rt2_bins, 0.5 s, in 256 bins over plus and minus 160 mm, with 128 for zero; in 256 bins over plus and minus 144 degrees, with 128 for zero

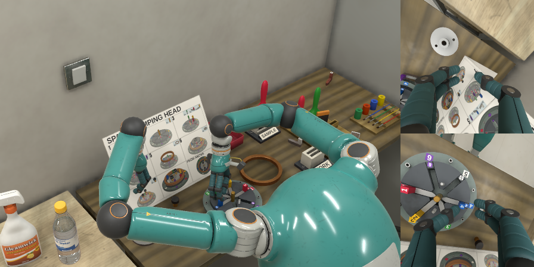R 368 69 885, -24 14 -96, -43 87 23, 26, tips 0 -22 145, 12 20 146, -12 22 147. L 504 319 959, 12 2 -99, 85 51 11, 26, tips 0 22 145, 12 -21 147, -12 -22 146. Base. Camera -616 921 2172, 62 -48 -63, -60 -80 2

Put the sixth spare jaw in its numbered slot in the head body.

0 122 150 134 126 126 100 202 128 128 128 128 128 128 128 128 128 128 128 128 128 128 128 202 128 128 128 128 128 128 128 128 128 128 128 128
